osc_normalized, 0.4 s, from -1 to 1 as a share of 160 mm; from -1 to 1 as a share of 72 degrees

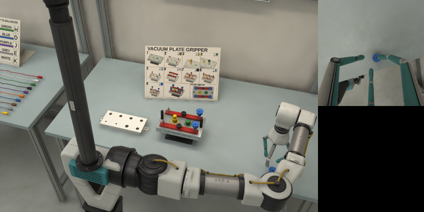R 446 -618 77, -1 0 -100, -76 -65 0, 48, tips 0 -31 199, 26 15 199, -26 16 199. Base. Camera -538 -441 1246, 69 24 -68, 31 -95 -2

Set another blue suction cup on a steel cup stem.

[-0.007, -0.022, -0.047, 0.000, 0.000, 0.000, 0.45, 0.000, 0.000, 0.000, 0.000, 0.000, 0.000, 0.000, 0.000, 0.000, 0.000, 0.000, 0.000]
